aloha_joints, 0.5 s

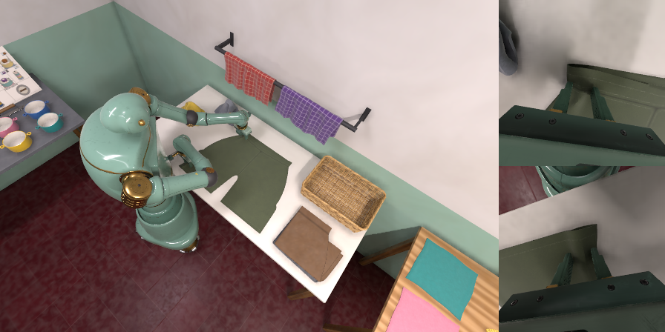R joints 73 -11 -110 100 92 -97 113, 234 106 14, 1 0 -100, -56 83 0, 35. L joints 49 10 -22 62 51 -112 84, 607 247 16, 14 10 -98, 56 -83 -1, 35. Torso joints 318. Base. Camera 346 -706 1288, 16 49 -86, 97 -23 6
[0.863, 0.174, -0.379, 1.074, 0.886, -1.961, 1.464, 0.32, 1.269, -0.186, -1.914, 1.742, 1.611, -1.701, 1.965, 0.32, 0.318, 0.000, 0.000, 0.000]

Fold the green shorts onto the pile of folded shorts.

[0.883, 0.160, -0.391, 1.031, 0.872, -1.937, 1.457, 0.22, 1.269, -0.163, -1.913, 1.751, 1.607, -1.692, 1.946, 0.22, 0.318, 0.000, 0.000, 0.000]
